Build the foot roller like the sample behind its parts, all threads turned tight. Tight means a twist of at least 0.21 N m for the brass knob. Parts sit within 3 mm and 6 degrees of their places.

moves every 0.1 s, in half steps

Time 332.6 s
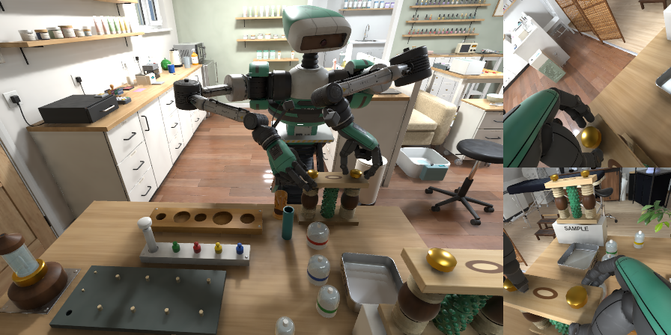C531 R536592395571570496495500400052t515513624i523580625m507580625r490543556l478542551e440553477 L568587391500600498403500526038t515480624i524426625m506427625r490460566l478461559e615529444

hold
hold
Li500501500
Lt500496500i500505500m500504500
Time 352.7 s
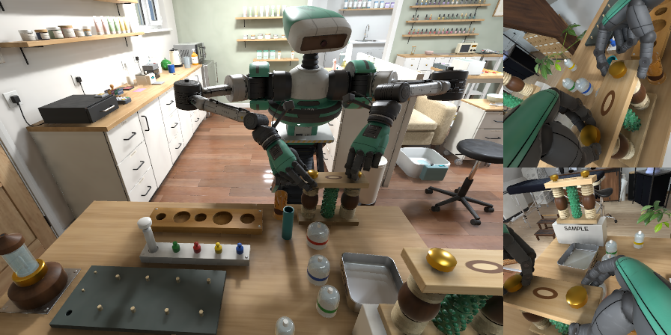C531 R536592395571570496494500400052t515513624i523580626m507580625r490543556l478542551e440553477 L568589392501600500573499568021t516471624i523436625m506435625r490460558l479460552e656545454

L500502502502606502500
L500502502502606502500r500499499l500499499
L500504502502606502500
L500504502502606500500
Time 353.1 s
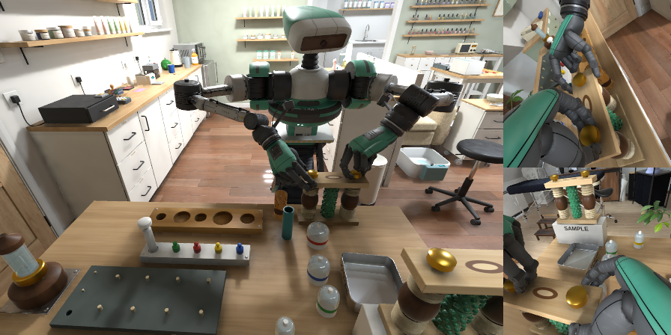C531 R536592395571570496494500400052t515513624i523580626m507580625r490543556l478542551e440553477 L568589392501600500600499501021t516471624i523436625m506435625r490459557l478459551e651553449

L501504504502606500500t500479493r499499499
L501504504502602500500
L501502504502568500500
L501502504502530500500
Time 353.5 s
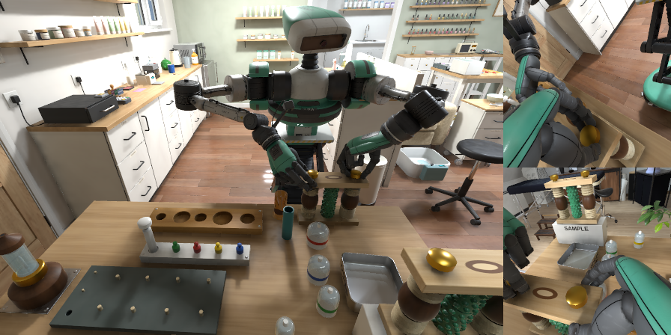C531 R536592395571570496495500400052t515513624i523580626m507580625r490543556l478542551e440553477 L568589392500600499585500447021t515471624i523436624m506436625r490458556l478459551e635555442

L501502504
Ri500486498m498485496
Lt500483495i499506499m500509497r500499500
L498502502502500498500t500493498i500502499m500503499
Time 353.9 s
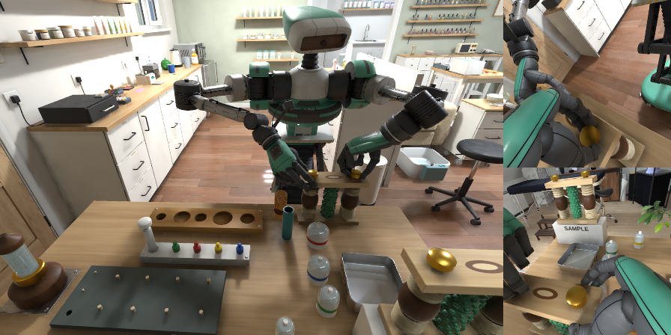C531 R536592395571570496495500400052t515513624i524580626m506580625r490543556l478542551e440553477 L568589392500600500584500446021t515472624i523436625m505435625r490458556l478459551e634555442

Lt500501500i500499500m500499500r500501500
Lt500501500i500499500r500501500
L500502502502494498500t500501500i500498500m500498500
L500502502502462498500t500501500i500497500m500498500e538496513
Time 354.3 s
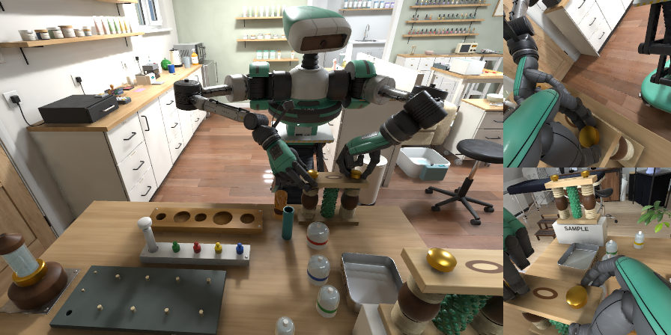C531 R536592395571570496495500400052t515513624i524580626m506580625r490543556l478542551e440553477 L568589392501600500586499449026t514474624i523434625m505433625r490459556l478459551e634555442

L500500500500424500500t501505500i500494500m500494500r500500501l500500501
L502500500500400500500t501506500m500494500r500501504
L500498500500394500500t502506500i500496500m501494500l501502505e583488546
L498498500500394500500t501504500i500498501r500501507l500501503
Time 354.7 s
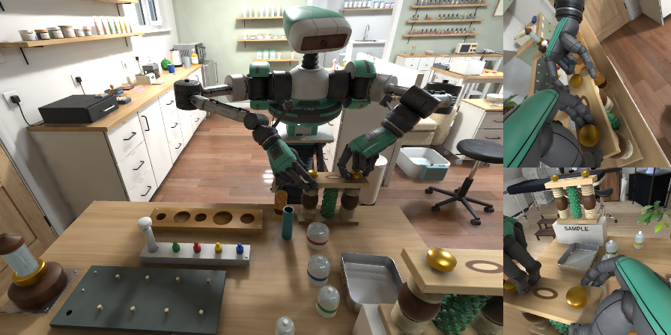C531 R536592395571570496495500400052t515513624i524580626m506580625r490543556l478542551e440553477 L568589392501600501599498514038t515480624i523428625m506427625r490460560l478460554e649554448

L498498498498394502500t500501500i500498501m501498501l501502504
L500498498498394502500t500499500r500500504l501501503e534464528
L500498498498396502500m500501500r500500502l501501503
L500498498500396502500
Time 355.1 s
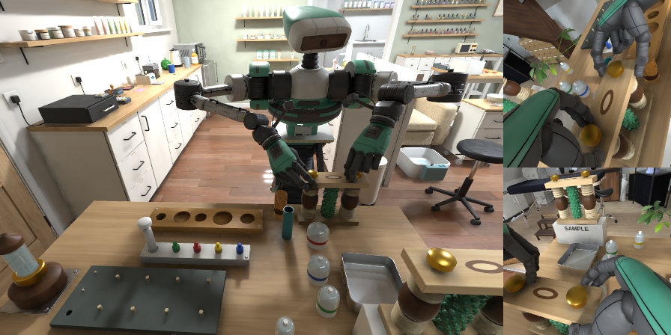C531 R536592395571570496495500400052t515513624i524580626m506580625r490543556l478542551e440553477 L568589392499600501564499577039t515480624i523427626m507426625r490460565l479461558e656547454

L498498498500394500500r500500501l500500502
L498496500500394500500e457464477
L498496500498394500500
L500496500498394500500
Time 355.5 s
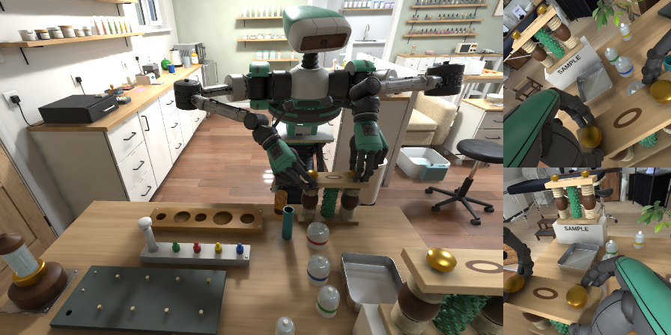C531 R536592395571570496495500400052t515513624i524580626m506580625r490543556l478542551e440553477 L568589392498600500496500600038t515480624i523427626m506427625r490460566l479461560e649540450

L500498500500394500500e415476463
L500498500502394500500
L500498502502398498500e405482470
L500500502502430498500
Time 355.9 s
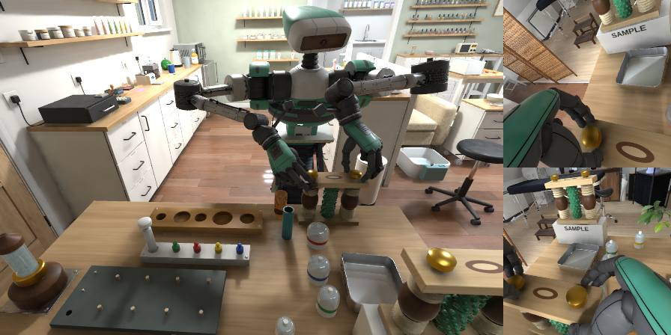C531 R536592395571570496495500400052t515513624i524580626m506580625r490543556l478542551e440553477 L568588392499600499432500573038t515480624i523427626m506427625r490460566l479461560e632537444

hold
L500500502502494500500
hold
Lt500499500i500503499m500502500
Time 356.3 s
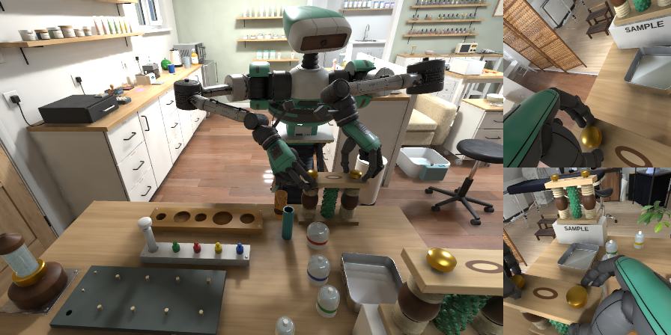C531 R536592395571570496494500400052t515513624i524580626m506580625r490543556l478542551e440553477 L568588392499600499427500569038t515480624i523427626m506427625r490460566l479461560e629536443

L498498502t500496500i500506499m500504500
Li500505500m500504500
Lt499496500m500504500
Lt499497500i500503500m500504500
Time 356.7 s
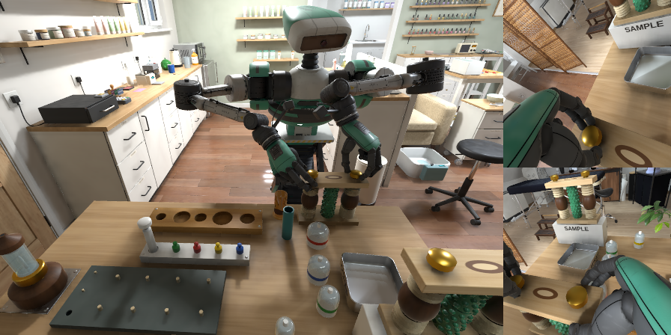C531 R536592395571570496495500400052t515513624i524580626m506580625r490543556l478542551e440553477 L568588392499600499427500569029t515476624i523432625m506432625r490460566l479461560e629536443

Lt500497500i500505500m500504500
Lt500496500m500504500
Lt500501500i500499500m500502500
Lt501493499i500503499m500503499r500500499l500500499
Ri498485498m501485496 L498502500t502483495i499508497m499507497r500500497l501500498
L498502500502502500500t502482495i499509497l501500497
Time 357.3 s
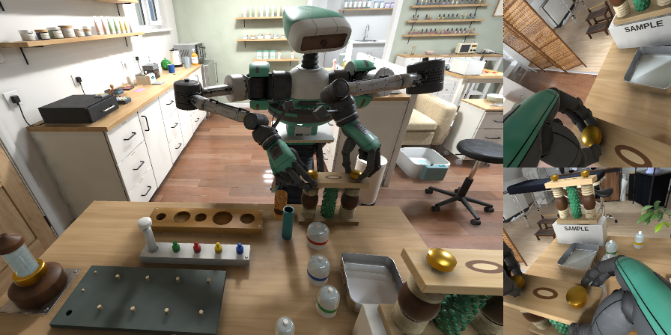C531 R536592395571570496494500400052t515513624i524580626m507580625r490543556l478542551e440553477 L568588392499600499428500569023t515472624i524435625m506435625r490460564l479461558e629536443

L500502500500520500500t501485496i499508498r500500497
L500500500500540500500t502485496i499509498m500508497r500500497l501500497
L500500500500552500500t502484496r500500497
L500500500500556500500t501485496r500500497l500500498
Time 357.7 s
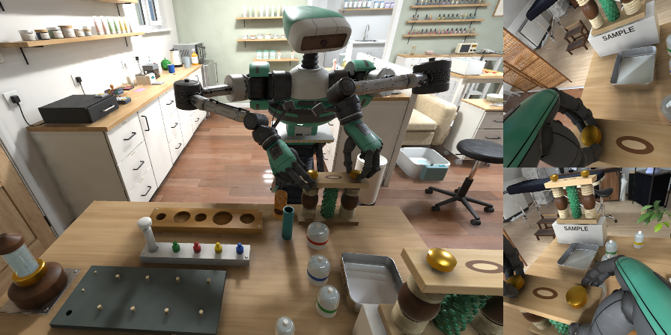C531 R536592395571570496494500400052t515513624i524580626m507580625r490543556l478542551e440553477 L568589392499600500445499584022t515472624i524435625m506435625r490460561l479461555e634537444

L500500500500556500500m500507498r500500497l500500498
L500502500500556498500l500499498
L500502500500554500500
L500502500500554500500t501483495r500499498l500499499
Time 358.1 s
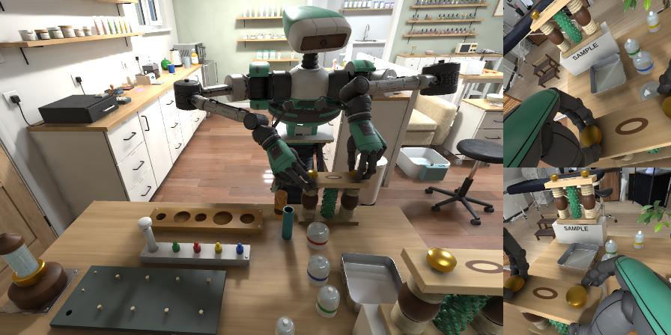C531 R536592395571570496494500400052t515513624i524580626m507580625r490543556l478542551e440553477 L568589392499600501486499599022t515472624i524436625m506436625r490460559l479460553e644539448

L500502500500556500500t502481494i498510497m500508497l500499499
L500500500500556500500t502478493i498511496m500509496l500499499
L500500500500556500500i498512496m500510496r500499499l500499499
L498502500500556500500t501480494i499511497m500508497l500499499
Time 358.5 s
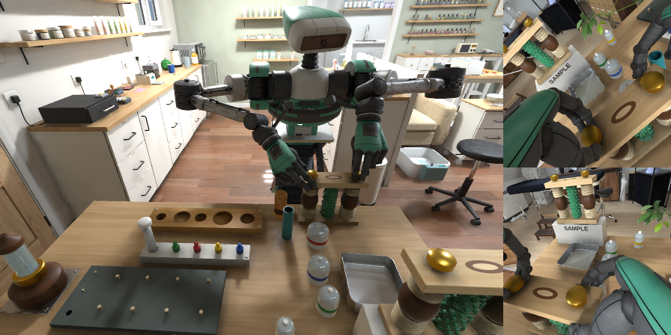C531 R536592395571570496494500400052t515513624i524580626m507580625r490543556l478542551e440553477 L568589392500600501526499597021t516472624i523436625m506436625r490459557l478459551e651543451

L498502500500556500500t500485496i499508498m500506498r500499499
L498502500500556500500t500482495i499509498m500507498r499499499
L500502502500556500500t500480494i499511497m500508497
L498502502500556500500t499477492i498512496m500509496r499498499
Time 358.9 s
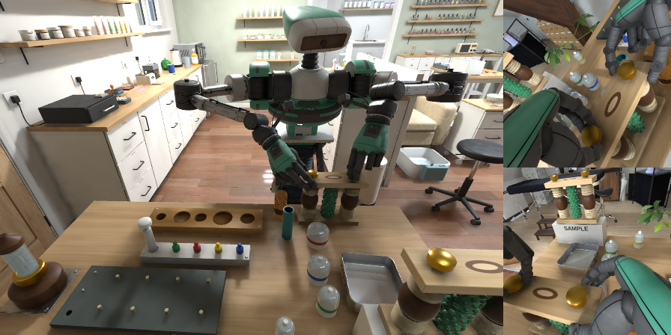C531 R536592395571570496494500400052t515513624i524580626m507580625r490543556l478542551e440553477 L568589392500600500561500580021t517472624i524435625m506437625r490458556l478458551e656546453

L498502502502556500500
L498500502502556500500
L498500502500558500500t497478493i499513496
L499502504500558500500
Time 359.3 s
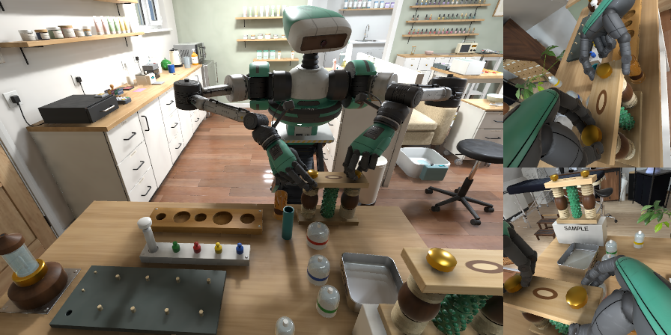C531 R536592395571570496494500400052t515512624i523579626m507579625r490543556l478542551e440553477 L568589392500600501586500551021t519472624i523435625m505438624r489457556l478458551e656550453

L499500504500558500500t494478493m501507497
L501500504502558500500
L501502504502558500500
L499502504500556500500t492478492m500505498
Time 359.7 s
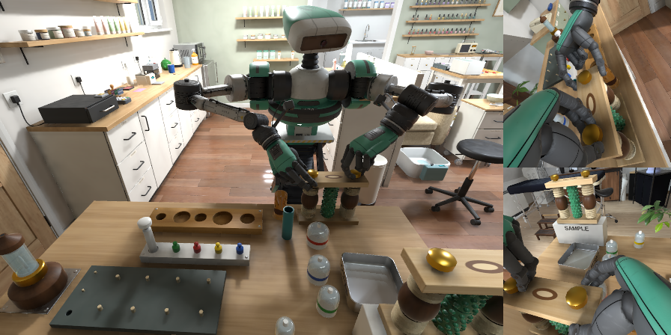C531 R536592395571570496495500400052t514512624i524579626m507579625r490543556l478542551e440553477 L568589392500600501599500515020t520472624i523435625m506439624r489457556l478458551e652554450

R500500500 L500498500500482500500
hold
L501498504t490478492
hold
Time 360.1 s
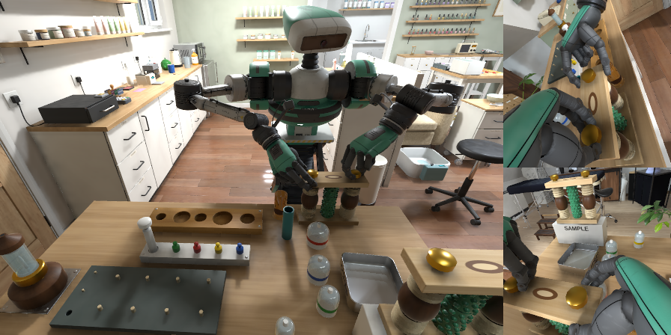C531 R536592395571570496494500400052t515512625i523579626m507579625r490543556l478542551e440553477 L568589392499600501596500527020t516471624i524435625m505438624r489457556l478458551e653554451

hold
L498498502500506498500
R500498502 L499498504498510496500
L499498504498512498500
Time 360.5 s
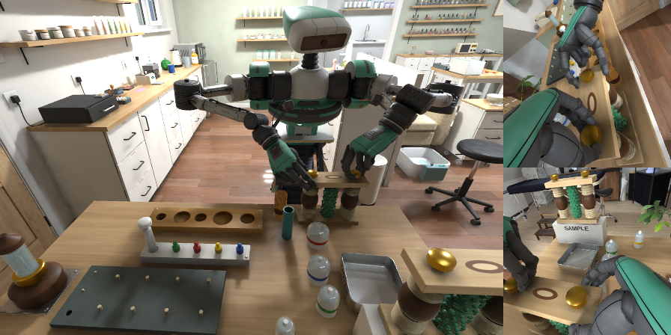C531 R536592395571570496494500400052t515512625i523579626m507579625r490543556l478542551e440553477 L568589392500600500597500524020t516471624i524435625m505438624r489457556l478458551e653554451

Rt502531493i499486498m499486496 L497498504500512498500
L499498504500510500500
L500498502500496500500
hold
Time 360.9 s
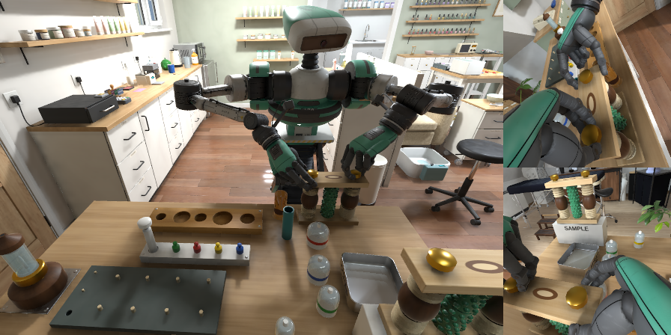C531 R536592395571570496495500400052t515512624i524579626m507579625r490543556l478542551e440553477 L568589392500600500597500524020t516471624i524435625m505438624r489457556l478458551e653555450

Lt492479492m502506498
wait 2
Rt501516498i499493499m500493498 Lt495489497i499507498m500503499
Rt500501500i500499500m500499500 Lt500499500i499500500m499500500
Rt500499500i500501500m500501500 Lt500501500i500499500m499499500
Rt500499500i500502500m500502500 Lt500501500i500499500m500498500
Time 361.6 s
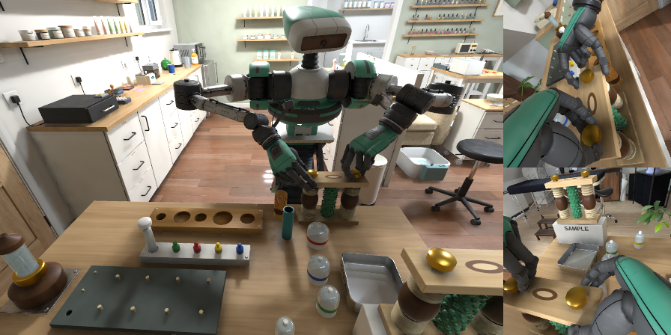C531 R536592395571570496495500400055t515510624i524580626m507580625r490543556l478542551e440553477 L568589392500600500597500524023t517473624i524433626m505437624r489457556l478458551e653555451

Rt500499500i500502500m500502500 L500500500t499501500i500498500m500497500
Rt500498500i500503500m500503500 Lt499502500i500497500m500497500
Rt500493500i500508500m500508500r500498504l501498502 Lt499508500i500492500m501490501r500502504l500501503
Ri500508500m500508500l501497503 Lt499509500i500492500m502488501
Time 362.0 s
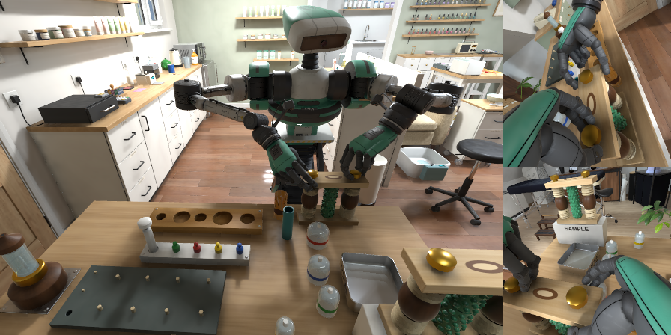C531 R536592395571570496495500400063t515507624i524585626m507585625r490543556l478541552e440553477 L568589392500600500597500524031t516476624i524429626m505432625r489457556l478459551e653555450

Rr500498507l500498505 Lm501491501r500502507l501502506
Lr500500504
Rt501500500l500499503 Li500499500r500500504l500500503
Rr500500502l501500502 Ll500500502
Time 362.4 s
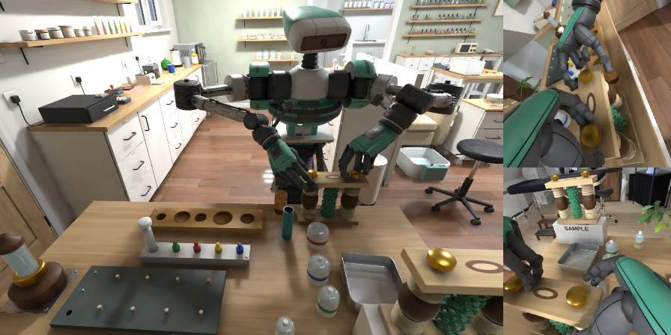C531 R536592395571570496495500400073t515503624i524590626m507590625r490540563l478539557e440553477 L568589392500600500597500523045t515483624i524424626m506423626r490459563l478461557e653555450

R498490502t500501500r500500502l501500502 L500490502r500500502
R496472502r500500502 L502472502
R487452506r500500502l500500501 L513452506r500500501l501500501
R471436512500500500500l500500501 L530436512r500501501
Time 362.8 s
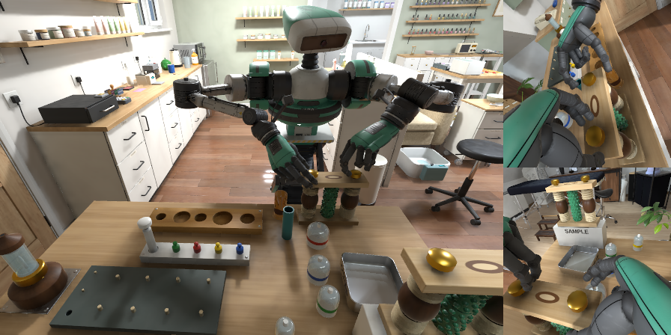C531 R535587395571570496495500400072t515503624i524590626m507590625r490540565l479539559e439552479 L569584392500600500597500523046t515484624i524423626m506423626r490459565l478461559e653553451

R452430520 L549432518
R439430526 L563432522
R437440526 L566440524e534478530
R445450523 L559448521e530478528
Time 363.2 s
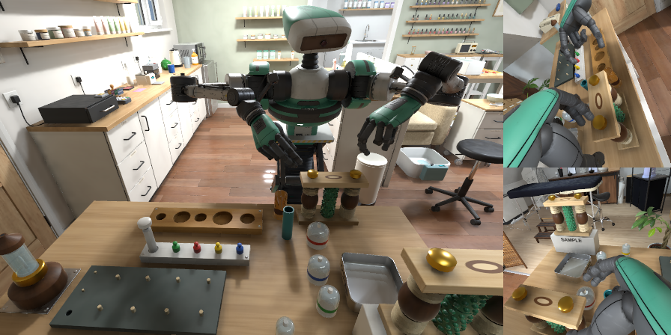C531 R524574400571570496494500400072t515503624i524590626m507590625r490540566l479539559e434550489 L580571396500600499597500524046t515484624i524423626m506423626r490460566l479461559e659549456

R456460520 L546460516
R466470515 L534472512
R479480507 L521482507
R490490501 L510490503
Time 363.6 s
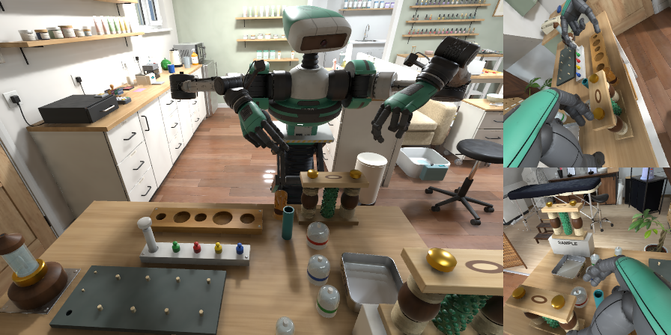C531 R517567403571570496495500400072t515503624i524590626m507590625r490540566l479539559e432550495 L588564399500600500597500524046t515484624i524423626m506423626r490460566l479461559e663547459

R498498500
hold
hold
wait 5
R500500502
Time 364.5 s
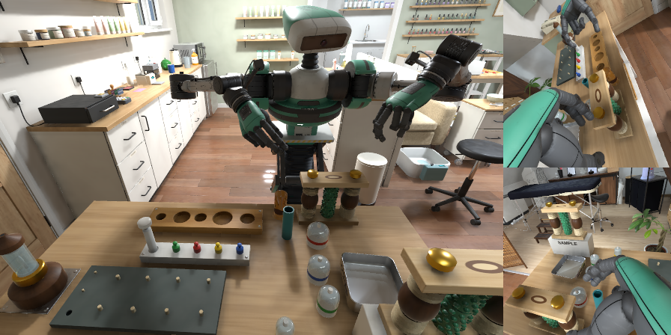C531 R517567403571570496495500400072t515503624i524590626m507590625r490540566l479539559e432550495 L588564399500600500597500524046t515484624i524423626m506423626r490460566l479461559e663547459

hold
hold
hold
hold
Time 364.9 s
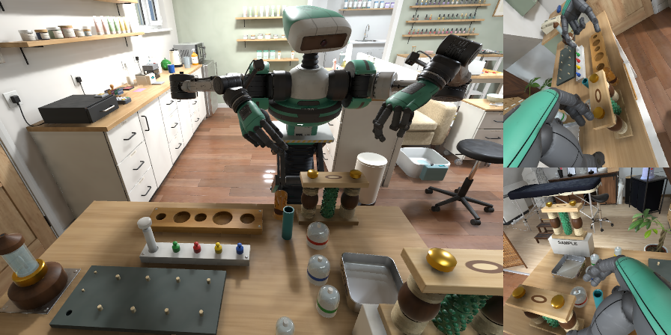C531 R517567404571570496495500400072t515503624i524590626m507590625r490540566l479539559e432550495 L588564399500600500597500524046t515484624i524423626m506423626r490460566l479461559e663547459

hold
hold
hold
hold
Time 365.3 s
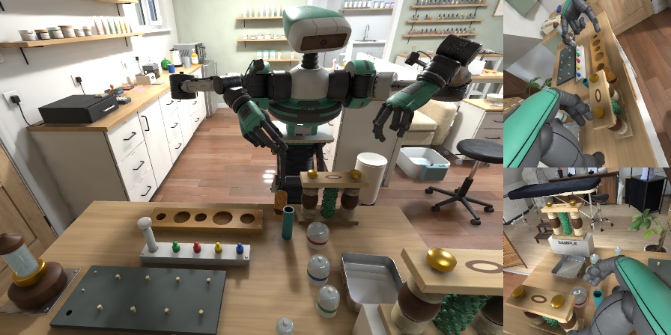C531 R517567404571570496495500400072t515503624i524590626m507590625r490540566l479539559e432550495 L588564399500600500597500524046t515484624i524423626m506423626r490460566l479461559e663547459

done
